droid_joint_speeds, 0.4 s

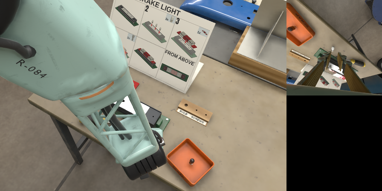R joints 44 40 127 -99 -30 25, 606 -326 80, 42 27 -87, -54 84 0, 30. Torso joints 148. Camera 286 -509 890, 49 26 -83, 51 -86 3

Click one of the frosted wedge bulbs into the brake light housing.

[0.18, 0.14, 0.03, 0.29, -0.36, -0.49, 0.83, 0.000]
